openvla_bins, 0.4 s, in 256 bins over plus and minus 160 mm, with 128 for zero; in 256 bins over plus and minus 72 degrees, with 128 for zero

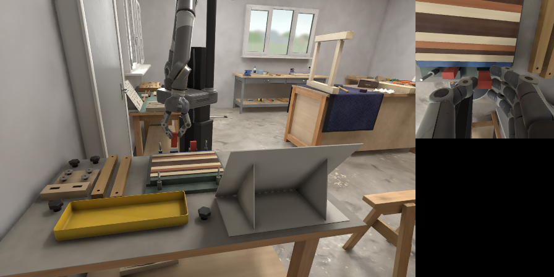R -159 -28 1034, -13 94 30, -97 -7 -22, 26, tips 0 -26 176, 30 19 178, 0 23 179, -30 18 177. Base. Camera 1353, 3 -93 -37

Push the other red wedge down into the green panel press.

125 136 131 128 129 124 18 128 129 128 128 128 128 128 127 128 128 127 128 128 128 128
